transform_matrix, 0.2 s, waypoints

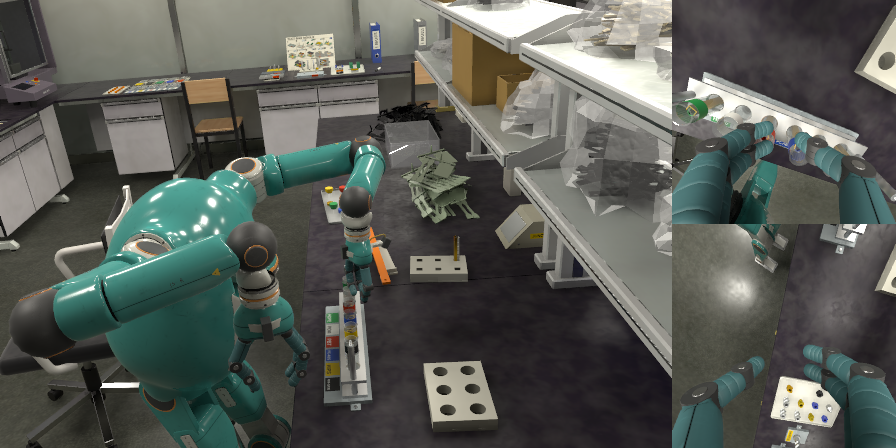R 360 -399 1100, 0 0 -100, 85 53 0, 42, tips 0 -30 146, 12 29 146, -12 29 147. L 372 92 961, -1 -1 -100, 59 -81 1, 23, tips 0 20 145, 12 -19 146, -12 -19 146. Base. Camera 713 -1073 1702, -29 86 -42, 96 28 -8
right matrix: -0.527 0.850 0.003 0.360 0.850 0.527 -0.002 -0.399 -0.003 0.002 -1.000 1.100; gripper: 0.042; thumb: 0.000 -0.030 0.146; index: 0.012 0.029 0.146; middle: -0.012 0.029 0.147
left matrix: 0.807 0.590 -0.009 0.372 0.590 -0.807 -0.015 0.092 -0.016 0.007 -1.000 0.961; gripper: 0.023; thumb: 0.000 0.020 0.145; index: 0.012 -0.019 0.146; middle: -0.012 -0.019 0.146
base: 0.000 0.000 0.000

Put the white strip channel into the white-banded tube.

right matrix: -0.528 0.849 0.006 0.359 0.849 0.528 0.004 -0.397 0.000 0.007 -1.000 1.100; thumb: 0.000 -0.029 0.145; index: 0.012 0.030 0.146
left matrix: 0.425 0.905 0.012 0.408 0.905 -0.424 -0.022 0.180 -0.015 0.020 -1.000 0.965; gripper: 0.022; index: 0.012 -0.020 0.147
